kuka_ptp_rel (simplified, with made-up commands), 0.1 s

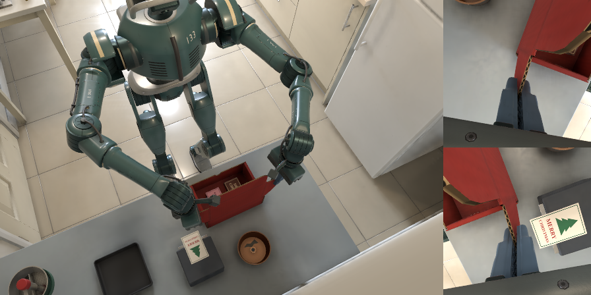R joints 104 23 -110 62 -64 76 -48, 598 -138 174, 3 20 -98, 99 -14 0, 3. L joints 83 24 -68 62 -96 95 -45, 597 140 174, 3 -20 -98, -99 -14 -1, 2. Torso joints 388. Base. Camera 906 -219 1217, -41 21 -88, 43 90 2

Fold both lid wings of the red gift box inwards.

R: PTP_REL {A1 0.63, A2 0.64, A3 -0.56, A4 2.06, A5 -0.55, A6 -1.17, A7 4.80}
R: GRIP(4.8)
L: PTP_REL {A1 -0.37, A2 0.79, A3 0.07, A4 2.12, A5 -0.50, A6 -0.31, A7 5.06}
L: GRIP(4.1)
